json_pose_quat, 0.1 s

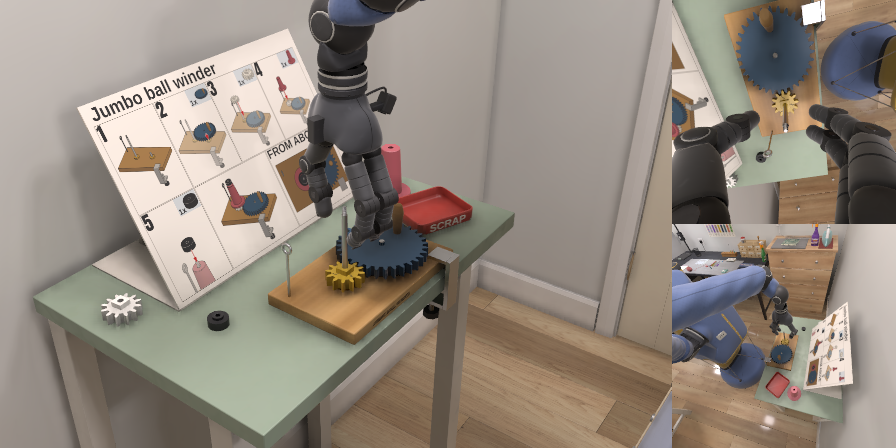R 591 52 129, 0 0 -100, -99 12 0, 64, tips 0 -44 177, 15 42 178, -15 42 178. Base. Camera -44 681 651, 62 -60 -51, -70 -71 -1
{"arm": {"position": [0.591, 0.052, 0.129], "rotation": [0.001, -0.662, 0.749, -0.002], "gripper": 0.064, "thumb": [0.000, -0.044, 0.177], "index": [0.015, 0.042, 0.178], "middle": [-0.015, 0.042, 0.178]}, "base": [0.000, 0.000, 0.000]}

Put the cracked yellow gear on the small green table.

{"arm": {"position": [0.592, 0.052, 0.075], "rotation": [0.002, -0.661, 0.751, 0.003], "index": [0.015, 0.043, 0.178], "middle": [-0.015, 0.043, 0.178]}, "base": [0.000, 0.000, 0.001]}
